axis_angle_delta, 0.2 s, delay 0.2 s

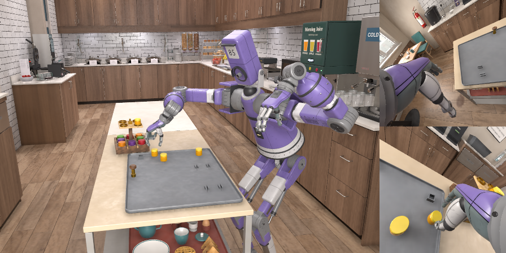R 537 -285 73, 0 0 -100, 81 -59 0, 28, tips 15 17 124, 15 76 126, 7 44 74, -10 40 66. L 388 392 300, 0 0 -100, -100 0 0, 96, tips 15 12 123, 21 -106 124, 4 -106 125, -13 -107 122. Base. Camera 1301 1219 632, -53 -80 -27, -83 56 -2

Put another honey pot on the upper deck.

right position: 0.0 0.0 -2.2; gripper: 2.5; thumb: 0.0 0.3 0.0; index: 0.0 -0.4 0.0; middle: 0.0 0.0 0.0; ring: 0.0 0.0 0.0
left position: 0.0 0.0 0.0
